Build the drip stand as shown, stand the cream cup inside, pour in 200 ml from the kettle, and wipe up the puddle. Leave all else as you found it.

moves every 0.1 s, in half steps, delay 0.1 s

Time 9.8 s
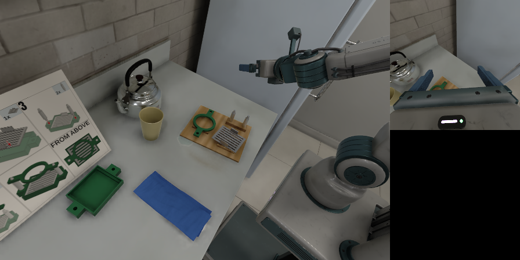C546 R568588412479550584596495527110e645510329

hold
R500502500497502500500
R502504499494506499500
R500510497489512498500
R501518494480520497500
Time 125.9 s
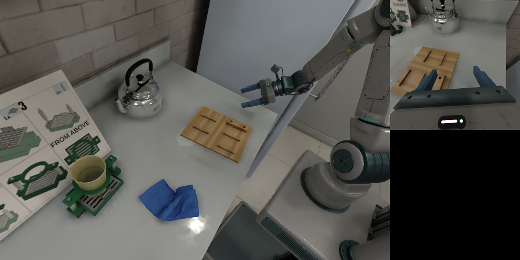C546 R573636429418557508510500599090e629524387

hold
hold
hold
hold
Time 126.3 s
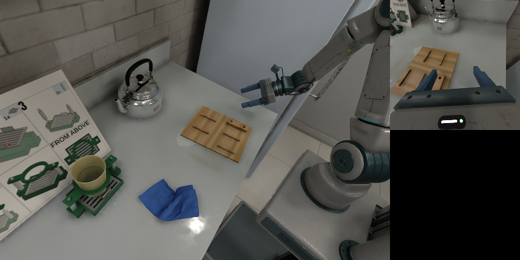C546 R573636429418557508510500599090e629524387

hold
hold
hold
hold
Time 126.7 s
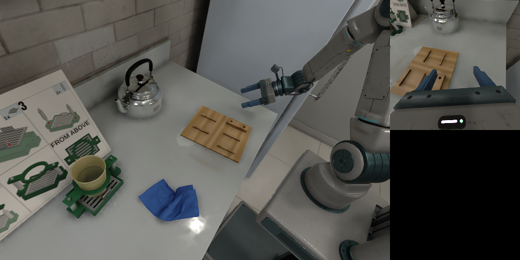C546 R573636429418557508510500599090e629524387

done
